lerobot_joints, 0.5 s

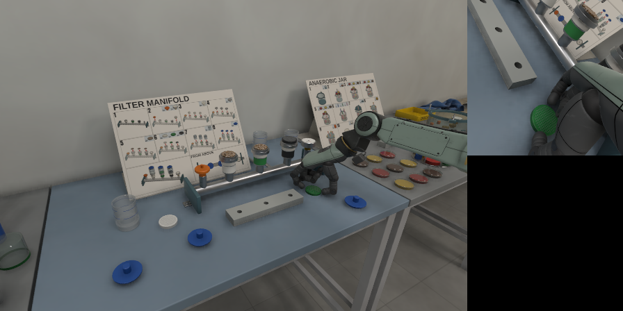R joints 23 -5 94 21 -57 -37, 512 -100 2, 0 1 -100, 99 12 0, 32, tips 21 21 131, 22 91 133, 8 52 90, -13 48 79. Torso joints 773. Camera 293 628 473, 53 -73 -43, -81 -58 0
{"j1.pos": 23.4, "j2.pos": -5.2, "j3.pos": 93.7, "j4.pos": 21.4, "j5.pos": -57.2, "j6.pos": -36.6, "grip.pos": 28, "thumb_x.pos": 21.3, "thumb_y.pos": 20.7, "thumb_z.pos": 131.3, "index_x.pos": 21.6, "index_y.pos": 91.4, "index_z.pos": 132.9, "middle_x.pos": 7.9, "middle_y.pos": 52.3, "middle_z.pos": 89.9, "ring_x.pos": -13.2, "ring_y.pos": 48.1, "ring_z.pos": 79.3, "t1.pos": 772.5}

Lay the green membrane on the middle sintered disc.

{"j1.pos": 23.5, "j2.pos": -5.4, "j3.pos": 94.1, "j4.pos": 21.4, "j5.pos": -57.4, "j6.pos": -36.6, "grip.pos": 22, "thumb_x.pos": 21.2, "thumb_y.pos": 22.3, "thumb_z.pos": 129.7, "index_x.pos": 21.6, "index_y.pos": 86.6, "index_z.pos": 130.1, "middle_x.pos": 7.9, "middle_y.pos": 52.9, "middle_z.pos": 89.4, "ring_x.pos": -13.2, "ring_y.pos": 48.1, "ring_z.pos": 79.4, "t1.pos": 772.5}
